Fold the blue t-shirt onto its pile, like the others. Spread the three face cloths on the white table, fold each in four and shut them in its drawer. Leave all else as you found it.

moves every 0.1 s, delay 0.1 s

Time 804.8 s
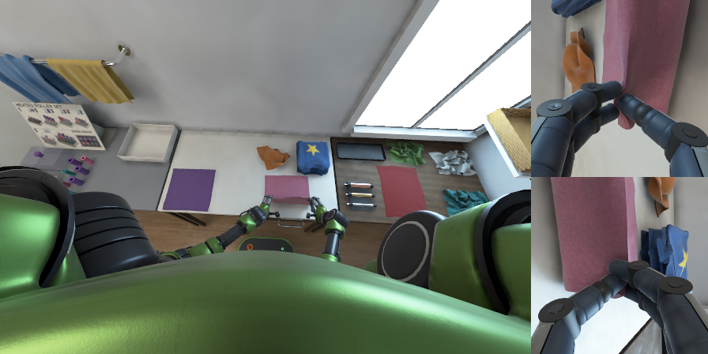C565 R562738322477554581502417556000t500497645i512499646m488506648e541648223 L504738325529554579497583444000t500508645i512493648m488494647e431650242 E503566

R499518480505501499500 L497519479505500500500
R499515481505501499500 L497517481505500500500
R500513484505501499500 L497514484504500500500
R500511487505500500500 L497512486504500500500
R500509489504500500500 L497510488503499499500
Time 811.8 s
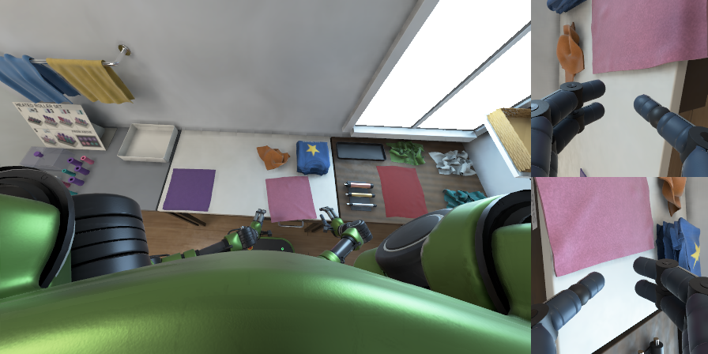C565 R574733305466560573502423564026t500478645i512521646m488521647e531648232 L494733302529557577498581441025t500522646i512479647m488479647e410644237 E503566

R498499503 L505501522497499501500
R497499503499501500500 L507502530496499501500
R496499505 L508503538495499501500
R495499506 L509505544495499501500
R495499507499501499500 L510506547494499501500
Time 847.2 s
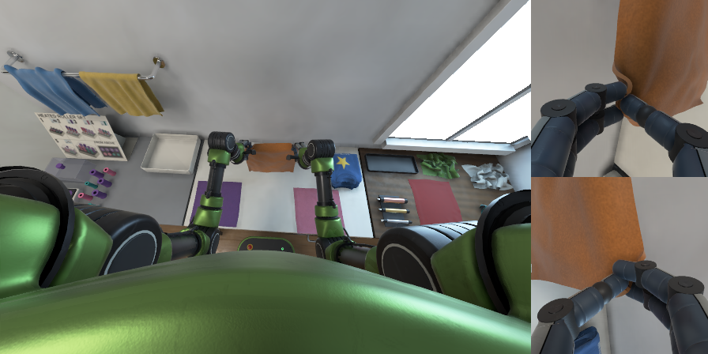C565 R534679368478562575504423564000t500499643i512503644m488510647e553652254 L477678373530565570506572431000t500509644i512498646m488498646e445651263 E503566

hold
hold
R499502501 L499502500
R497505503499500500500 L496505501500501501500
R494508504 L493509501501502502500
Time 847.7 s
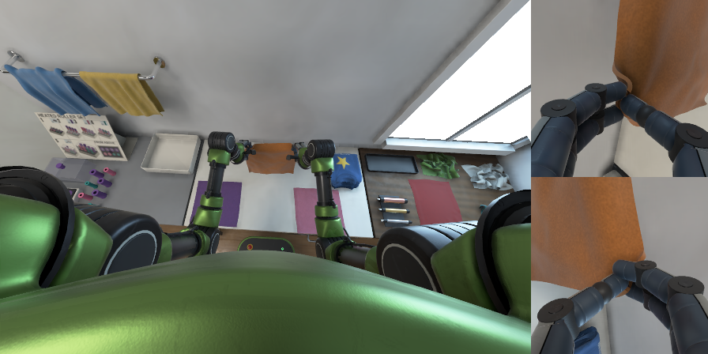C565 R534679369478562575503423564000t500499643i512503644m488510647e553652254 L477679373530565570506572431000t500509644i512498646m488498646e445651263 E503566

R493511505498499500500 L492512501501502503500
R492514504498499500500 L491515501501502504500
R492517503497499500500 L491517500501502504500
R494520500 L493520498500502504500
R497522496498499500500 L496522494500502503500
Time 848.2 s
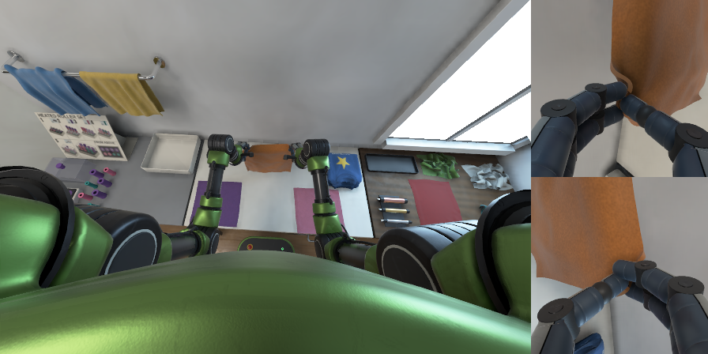C565 R531685371478565573503426567000t500499643i512503644m488510647e553651257 L473685374529565570501573432000t500509644i512498646m488498646e445651263 E503566

R499523487498500501500 L498524486
R499524478498500501500 L499525478499501501500
R499526473 L499525474
R499526473 L499525473500500500500
R499526474 L499526474501500500500
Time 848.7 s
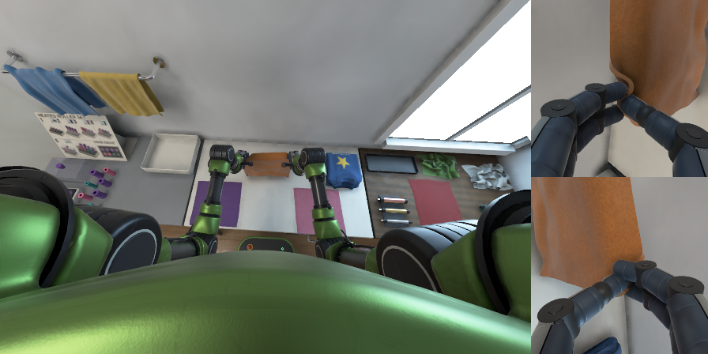C565 R530696365477567571503428569000t500499643i512503644m488510647e553652252 L472696367529567569497572431000t500509644i512498646m488498646e444652256 E503566

R499525475501500500500 L499526474
R499525475 L499525475501500500500
R499525474502500500500 L499525474501500500500
R499525473 L499525473502500500500
R499525473 L499524473
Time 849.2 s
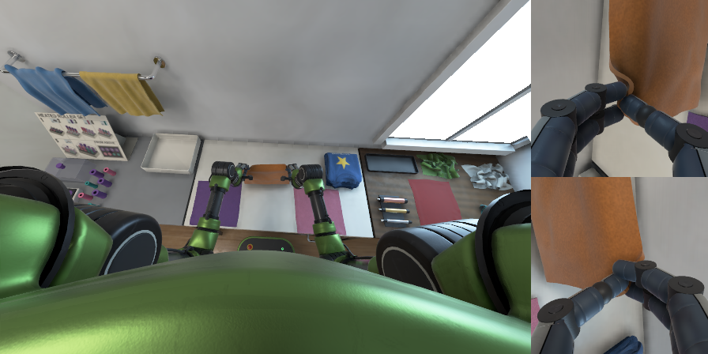C565 R529708354477566572503427568000t500499643i512503644m488510647e555652241 L472708356529566570497573432000t500509644i512498646m488498646e442652245 E503566

R499524473502500500500 L499524473502500500500
R499524473 L499524473502500500500
R499524473503500499500 L498524473502500500500
R499524473503500499500 L498524473503500500500
R499523472504500500500 L499524472504500500500
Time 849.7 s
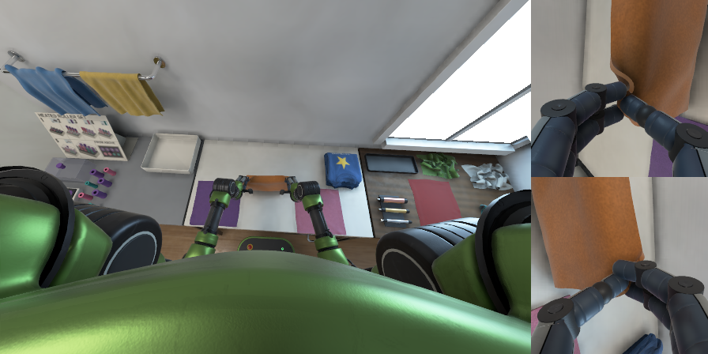C565 R529719342477564574503425566000t500499643i512503644m488510647e557650231 L471719345529564571497575434000t500509644i512498646m488498646e440650234 E503566

R499523472504499500500 L499524471504500500500
R499524471504499500500 L499523471504500500500
R499523472504500500500 L499522472504500500500
R499523471503500500500 L499522472504500500500
R499522471503500500500 L499522471504501500500
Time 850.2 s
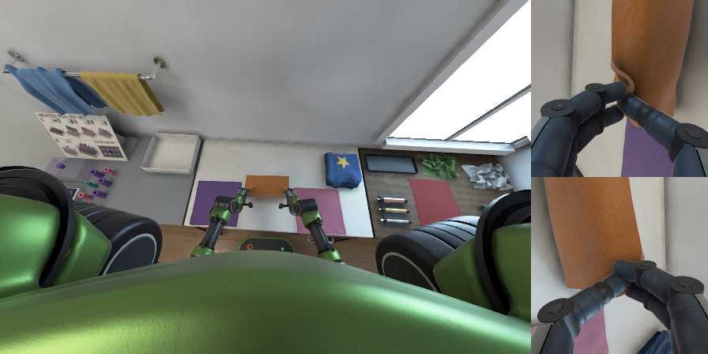C565 R528730330477559577502421561000t500499643i512503644m488510647e560648222 L471730333529559575498579439000t500509644i512498646m488498646e437647225 E503566

R499521471504500500500 L498522471504501500500
R499521470505500500500 L498521470504500500500
R499520470506500500500 L499520470505500500500
R499519469506500500500 L499519469506500499500
R499517471505500500500 L499517471506500499500
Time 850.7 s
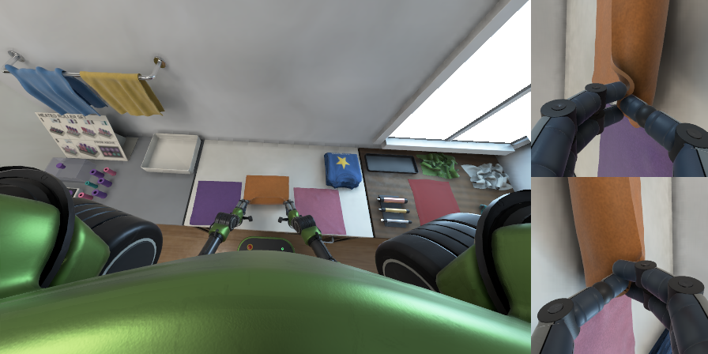C565 R528740317478554581502417556000t500499643i512503644m488510647e566646216 L470740320529554579498583444000t500509644i512498646m488498646e432645219 E503566

R499515472505499500500 L498515472505500500500
R498513476504499500500 L499513476504500500500
R499511478504500500500 L499511478503501500500
R499509482503500500500 L499509482503500500500
R499507484502500500500 L499507485503500500500
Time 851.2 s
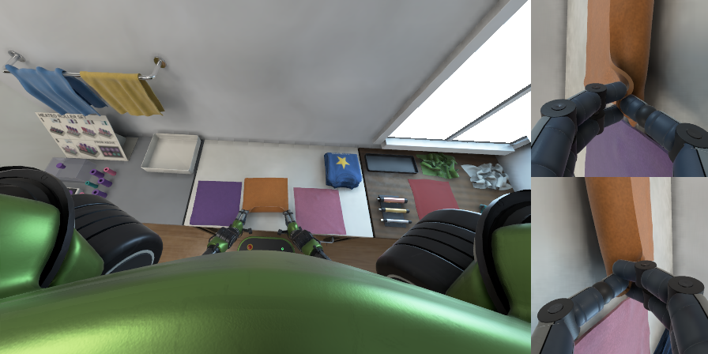C565 R527746306477548585502413549000t500499643i512503644m488510647e576644217 L470746308529548583498587451000t500509644i512498646m488498646e423643219 E503566

R499505488501500500500 L500505488
R499503491501500500500 L500503491
R500502495501500500500
hold
L500500499
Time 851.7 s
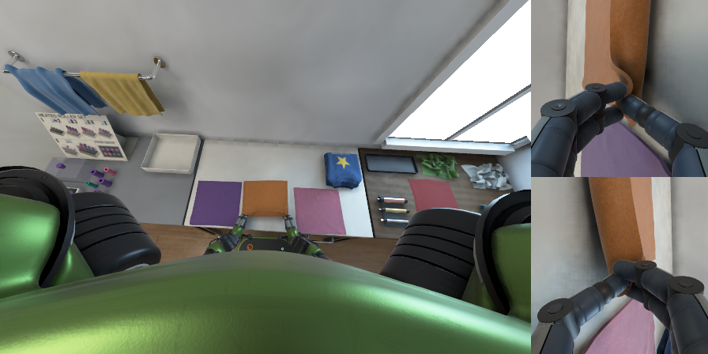C565 R527749300478545586502412547000t500499643i512503644m488510647e582644222 L470749303529546584498588453000t500509644i512498646m488498646e416642223 E503566

hold
L500500499501500500500
hold
hold
hold
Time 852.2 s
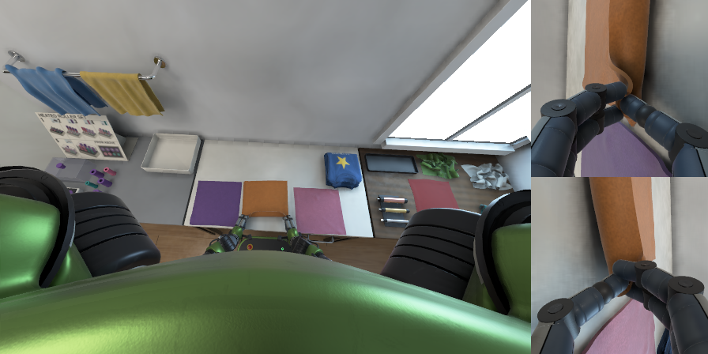C565 R527749300477545586502412547000t500499643i512503644m488510647e582644222 L470749302529545584498588453000t500509644i512498646m488498646e415642224 E503566

hold
hold
L500500501
L499501501
hold
hold
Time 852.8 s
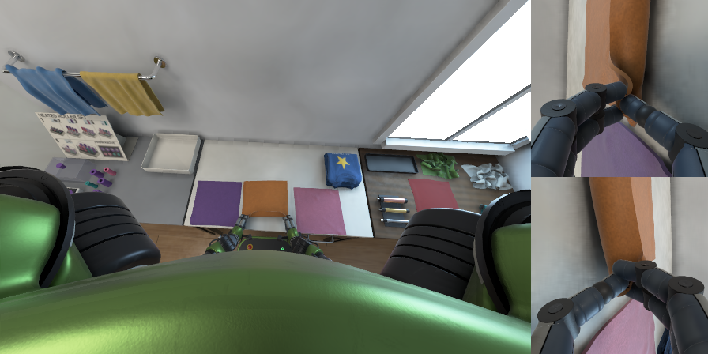C565 R527749300477545586502412547000t500499643i512503644m488510647e582644222 L469749303529545584498589454000t500509644i512498646m488498646e415642223 E503566

hold
hold
R500500499501500500500 L500500499
R501500497 L500500497501500500500
R502500496502500500500 L499500495
R503500495502500500500 L499500494502500500500
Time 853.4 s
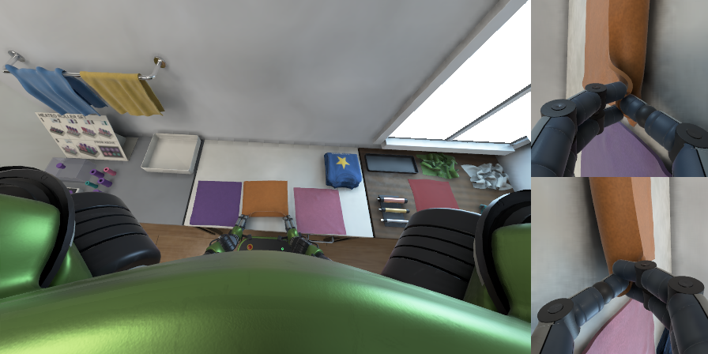C565 R527749300477545587502411546000t500499643i512503644m488510647e583644223 L469749302529545585498589454000t500509644i512498646m488498646e415642224 E503566

R503501495502500500500 L499501493503500500500
R503501494502500500500 L499501493503500500500
R502501495502500500500 L499500494503500500500
R502500496502500500500 L499500495
hold
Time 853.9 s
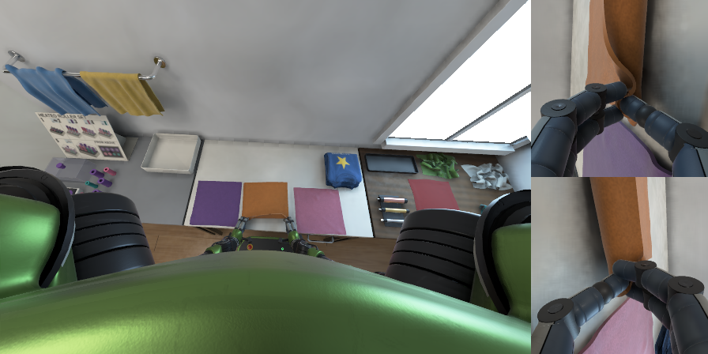C565 R528749298477542588502410543000t500499643i512503644m488510647e587643226 L469749299529541586498590457000t500509644i512498646m488498646e408642232 E503566

hold
hold
hold
hold
Rm500481491 Lm500517491
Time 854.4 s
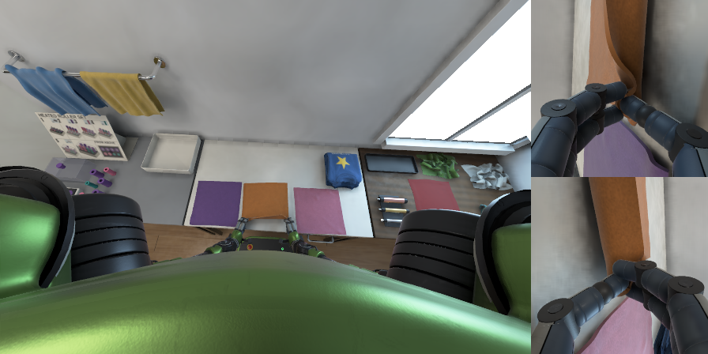C565 R528749297477541588502409542000t500500643i512503644m488510647e588643228 L469749299529541586498591458000t500509644i512498646m488498646e406642235 E503566

Rt500510493i500495497m500488494 Lt500486493i500510494m500508495
Rt500491500i500509501m500502498 Lt500502499i500492499m500492500
Rt500483502i500519503m500512500 Lt500514501i500482500m500480501
Rt500476503i500517502m500514500 Lt500517502i500479500m500480501
Rt500479503i500516502m500514501 Lm500485501
Rt500490501i500511501m500508500 Lt500506500i500493500m500494500
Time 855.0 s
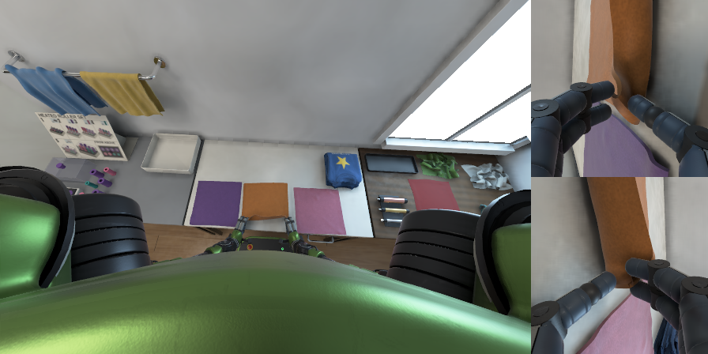C565 R528749297477541588502409542016t500484645i512517646m488519646e588643227 L469749299529541586498591458019t500520645i512483646m488482646e406642235 E503566

R500500500t500498500i500508501m500502500 Lt500501500
Ri500505500m500498500
hold
Ri500500499
Ri500497500
